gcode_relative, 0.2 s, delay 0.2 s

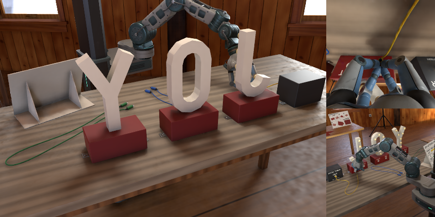R 253 -735 60, -6 -58 -81, 64 -64 42, 6, tips 0 -16 155, 15 0 155, 0 9 157, -8 0 157. Base. Camera -660 -1551 599, 45 76 -47, 85 -53 -3

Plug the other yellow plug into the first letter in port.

G91 G1 X-0.2 Y-1.7 Z-0.1 A0.0 B0.0 C0.0 S0.0
